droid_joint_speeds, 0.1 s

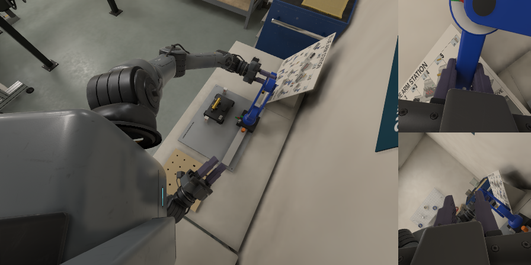R joints -50 -5 -40 118 -20 20 6, 233 145 1081, 76 58 30, 61 -47 -64, 30. L joints 12 56 -20 52 -17 60 -16, 558 548 966, 82 -57 0, -29 -42 -86, 26. Torso joints 486. Base. Head 85 68. Camera 165 56 1593, 3 37 -93, 100 -9 0

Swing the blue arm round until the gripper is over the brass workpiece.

[0.01, 0.00, 0.01, 0.00, 0.00, -0.01, 0.01, 0.68, -0.98, -0.15, 0.99, 0.77, 0.32, -0.71, 0.14, 1.00, 0.000, 0.000, 0.000, 0.00, 0.00, 0.00]
